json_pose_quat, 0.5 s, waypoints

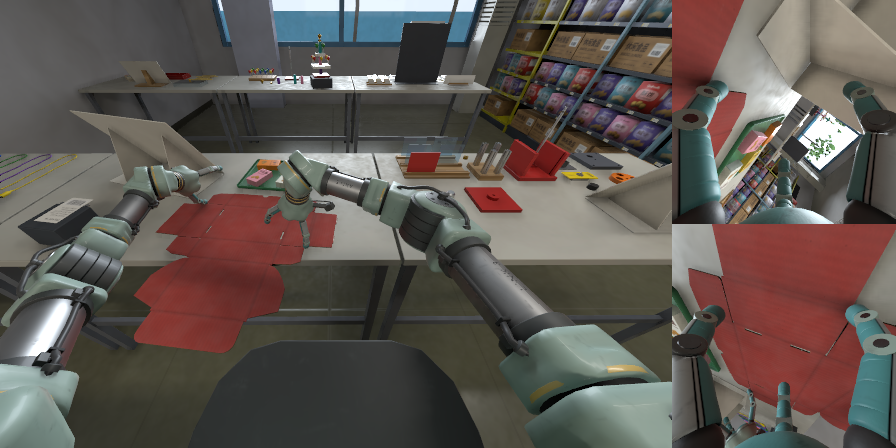R 616 131 45, 34 22 -92, -85 48 -20, 142, tips 0 -78 147, 70 41 146, -67 39 147. L 803 484 78, 86 7 -51, 18 88 43, 139, tips 0 78 147, 67 -36 147, -68 -39 146. Base. Head 0 42. Camera 110 3 509, 73 0 -68, 0 -100 0
{"right": {"position": [0.616, 0.131, 0.045], "rotation": [0.205, -0.510, 0.835, 0.004], "gripper": 0.142, "thumb": [0.000, -0.078, 0.147], "index": [0.070, 0.041, 0.146], "middle": [-0.067, 0.039, 0.147]}, "left": {"position": [0.803, 0.484, 0.078], "rotation": [0.473, 0.191, 0.847, 0.150], "gripper": 0.139, "thumb": [0.000, 0.078, 0.147], "index": [0.067, -0.036, 0.147], "middle": [-0.068, -0.039, 0.146]}, "base": [0.000, 0.000, 0.000], "head": [0.000, 0.742]}

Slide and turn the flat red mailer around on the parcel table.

{"right": {"position": [0.619, 0.084, 0.045], "rotation": [0.206, -0.490, 0.847, 0.000], "gripper": 0.138, "index": [0.064, 0.038, 0.148]}, "left": {"position": [0.784, 0.398, 0.063], "rotation": [0.339, 0.236, 0.906, 0.094], "gripper": 0.142, "thumb": [0.000, 0.078, 0.146], "index": [0.071, -0.042, 0.145], "middle": [-0.067, -0.039, 0.146]}}
